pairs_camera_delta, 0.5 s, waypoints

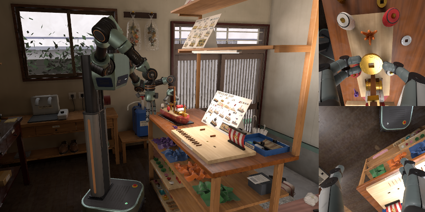R -50 55 1261, 1 97 24, 18 -23 96, 126, tips 0 -75 146, 12 74 147, -12 74 147. L 110 -11 2037, 1 97 24, 95 -9 31, 42, tips 0 30 130, 12 -29 130, -12 -29 130. Base. Camera 593, -1 -97 -24

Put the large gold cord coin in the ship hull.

R: position x=+0 y=+0 z=+0 | L: position x=+0 y=+25 z=+6 rotation rx=+0.0 ry=+0.0 rz=-0.1 grip=-15 thumb thumb_x=+0 thumb_y=-2 thumb_z=-1 index index_x=+0 index_y=+3 index_z=-1 middle middle_x=+0 middle_y=+2 middle_z=+0 | base forward=+0 left=+0 turn_left=+0.0
